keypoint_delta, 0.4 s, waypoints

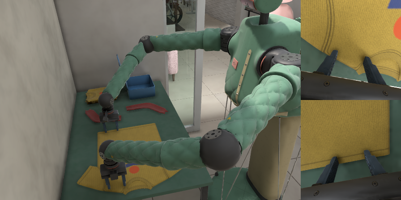R -301 901 1218, 0 100 0, -98 0 -20, 60. L -219 902 791, 1 100 0, 98 -1 19, 60. Base. Camera 923, -3 50 86, 100 7 0

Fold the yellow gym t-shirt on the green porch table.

R500507501 L500506500 B500500500
